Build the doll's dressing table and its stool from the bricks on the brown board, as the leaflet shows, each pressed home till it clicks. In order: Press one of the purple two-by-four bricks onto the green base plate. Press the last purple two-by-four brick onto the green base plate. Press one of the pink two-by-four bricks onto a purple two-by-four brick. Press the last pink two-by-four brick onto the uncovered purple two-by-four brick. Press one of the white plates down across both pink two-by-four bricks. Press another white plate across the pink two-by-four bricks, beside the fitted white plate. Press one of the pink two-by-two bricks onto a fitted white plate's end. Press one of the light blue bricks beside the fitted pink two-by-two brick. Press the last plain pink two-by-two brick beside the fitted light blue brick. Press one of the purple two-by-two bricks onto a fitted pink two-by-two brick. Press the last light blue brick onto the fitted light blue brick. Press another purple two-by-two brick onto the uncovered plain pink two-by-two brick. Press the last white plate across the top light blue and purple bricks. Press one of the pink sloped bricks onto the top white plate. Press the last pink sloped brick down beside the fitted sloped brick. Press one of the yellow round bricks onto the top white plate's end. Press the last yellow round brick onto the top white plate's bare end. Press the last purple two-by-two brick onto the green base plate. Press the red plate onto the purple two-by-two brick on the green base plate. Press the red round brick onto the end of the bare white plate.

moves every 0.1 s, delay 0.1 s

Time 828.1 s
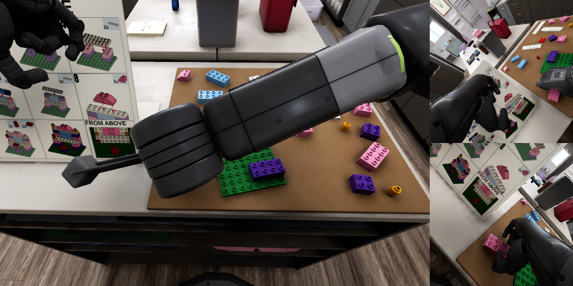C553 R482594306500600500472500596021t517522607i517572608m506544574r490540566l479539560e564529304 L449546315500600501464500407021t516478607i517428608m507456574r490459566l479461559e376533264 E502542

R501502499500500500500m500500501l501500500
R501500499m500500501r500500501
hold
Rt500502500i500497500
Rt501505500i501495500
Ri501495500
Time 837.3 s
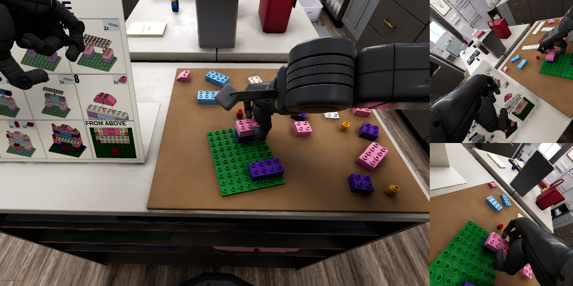C553 R521589330499600501479499598016t517525606i518568608m506545563r490543557l478542552e605535291 L449546316500600501464501407021t516478607i517428608m507456574r490459566l479461559e376533265 E502542

R501515499t503522491
Ri502478488
R499510498t501524490m500501499
hold
Ri504476486r500500499
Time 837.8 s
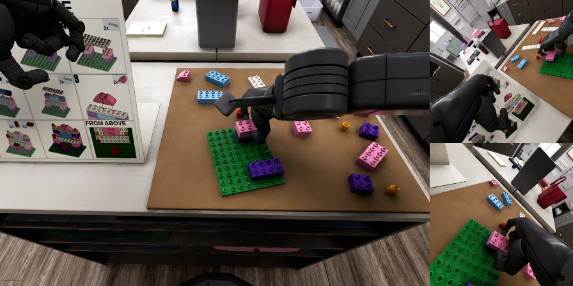C553 R521592330499600501480499598016t515525606i518568608m506544564r490543557l479541552e605536292 L449546315500600501464501407021t516478607i517428608m507456574r490459566l479461559e376533264 E502542

Rt504525489i505476486l500501499
R502505499t502513495i502487494
R500502499500500500500t499500500i499500500r500500501l500500501
R499500499t499499500i499501500r500500501l500499501
Rt500498500i500502500
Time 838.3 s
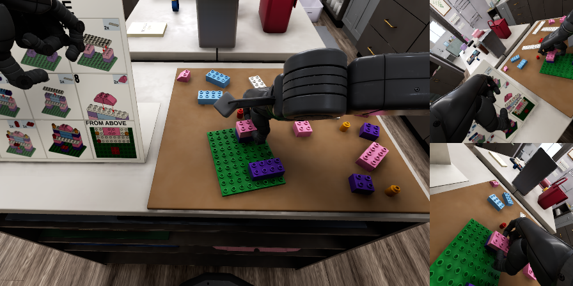C553 R521592330499600501479499598016t515525606i517568608m506545563r490543556l478542551e605536292 L449546315500600501464501407021t516478607i517428608m507456574r490459566l479461559e376533264 E502542

R500498499t500497500i500502500
R501497499t500497500i500503500
R502490498501502500500t499497500i499502500
R505479498501505500500t500499500i499502500m500499504r500499502l500500502
R511473496500513501500t501501500m500498507l500500503
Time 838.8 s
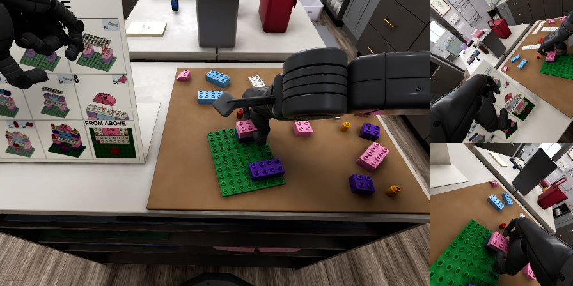C553 R521591329499600501480499598022t515521606i517571608m506545563r490543557l478541552e605535291 L449546315500600501464500407021t516478607i517428608m507456574r490459566l479461559e376533264 E502542

R520477495500523501500t502501500m500498508r500497504l500499503e499482495
R526489492499531500500m500500506r500498504e497484496
R528496492500534499500m500500504r500498504l501498504
R528500492500534499500r500500502
R529501492500535500500r500500502
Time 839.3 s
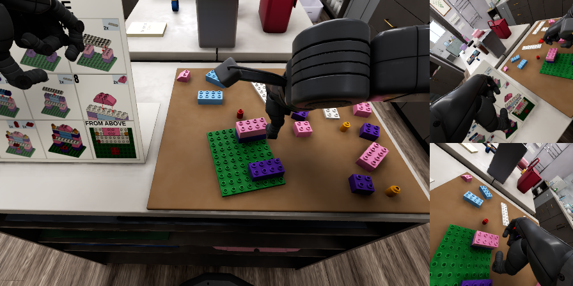C553 R530583327499600501517499599021t516522606i517572608m506543573r490540563l478540556e604529289 L449546315500600501464501407021t516478607i517428608m507456574r490459566l479461559e376533264 E502542

R529502492499535500500r500500502l500500502e497496501
R529502492499534500500e494485497
R528502492499534499500e491472493
R529501492500534499500r500501501e490466489
R528501492500534500500e489471490
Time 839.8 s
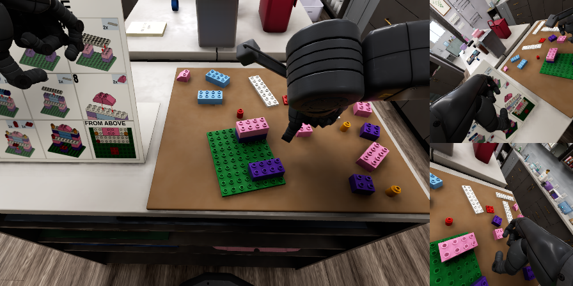C553 R543584324500600501568500574021t516522606i517572608m506543574r490540565l478539560e602523288 L449546315500600501464500407021t516478607i517428608m507456574r490459566l479461559e376533264 E502542

R529501492500535500500e494479491
R529501492500535500500e499489494
R529502492499534500500e503499497 L501499499
R529501492499534500500e506504498
R529501493499534500500e509505497
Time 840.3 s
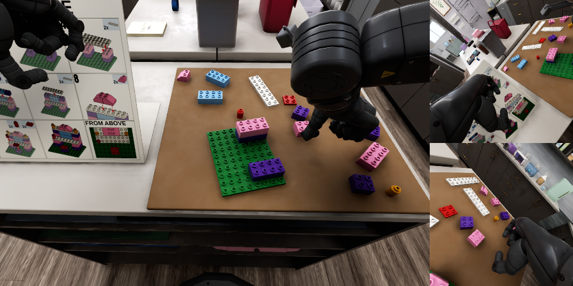C553 R557585320500600501597500525021t516522606i517572608m506543574r491540566l478539560e601514284 L449546315500600501464501407021t516478607i517428608m507456574r490459566l479461559e376533264 E502542

R529501492500534500500e510506496
R529502492500534500500e511506495
R529502492500535500500
R528501492500534500500
R528502492500533500500
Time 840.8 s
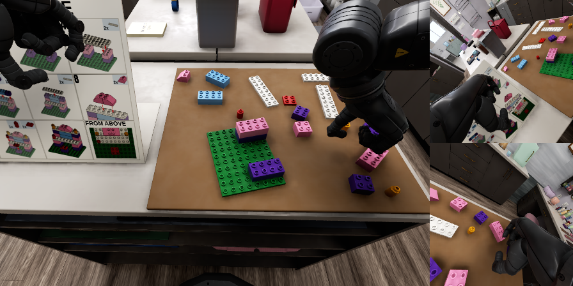C553 R571586317500600501595500468021t516522606i517572608m506543574r491540566l478539560e606517282 L449546315500600501464501407021t516478607i517428608m507456574r490459566l479461559e376533264 E502542

R527503492500532500500
R523505494500527500500
R516507495500519500500
R509507497500511500500
R504504498500505500500
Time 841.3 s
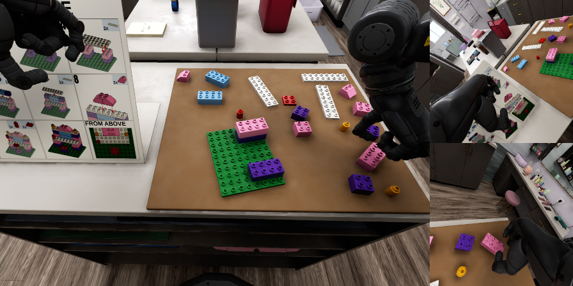C553 R582589315500600500570500428021t516522606i517572608m506543574r491540566l478539560e613521278 L449546315500600501464500407021t516478607i517428608m507456574r490459566l479461559e376533264 E502542

hold
hold
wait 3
R499499499
hold
hold
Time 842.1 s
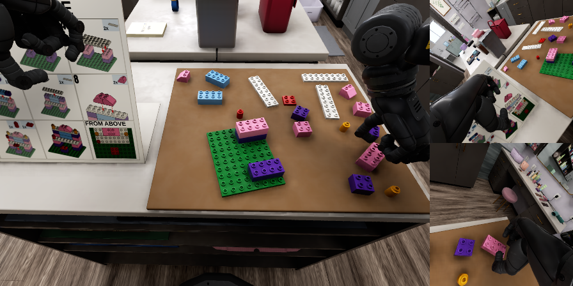C553 R583590314500600500567500425021t516522606i517572608m506543574r491540566l478539560e613522278 L449546315500600501464500407021t516478607i517428608m507456574r490459566l479461559e376533264 E502542

hold
R502504499500501500500e499500501
R503509499e500502501
R503513500500501501500e500505503
R501513499t500502500i500498500e500505503
R500509499i500497499
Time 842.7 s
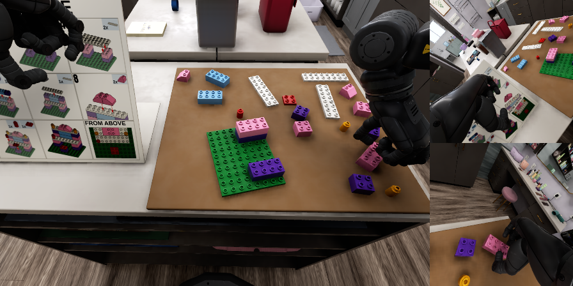C553 R583593314500600500566500425021t516522606i517572608m506543574r491540566l478539560e613523278 L449546315500600500464500407021t516478607i517428608m507456574r490459566l479461559e376533264 E502542

R500505499500500500500i500499500
hold
R500500499
hold
Rt501504500i501495500
hold
